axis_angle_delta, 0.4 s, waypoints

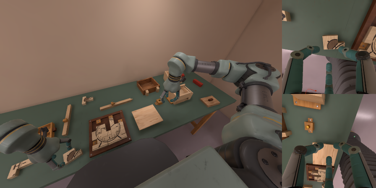R 405 -347 170, 0 0 -100, -93 37 0, 39, tips 0 -25 146, 20 11 147, -30 17 147. L 352 270 84, 0 0 -100, 66 -75 0, 58, tips 0 37 147, 32 -18 147, -32 -18 147. Base. Camera 101 -33 606, 66 -28 -70, -39 -92 0

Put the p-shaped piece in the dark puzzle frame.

right position: 0.0 0.1 0.0; rotation: -0.94 -0.32 0.11 0.1; gripper: 3.8; index: -0.1 0.1 0.1; middle: 0.0 0.0 0.0
left position: 0.1 0.2 -3.3; rotation: 0.04 -0.11 -0.99 0.4; gripper: 6.1; thumb: 0.0 0.1 0.0; index: 0.1 -0.1 0.0; middle: -0.2 -0.1 0.0
base: 0.0 0.0 0.0
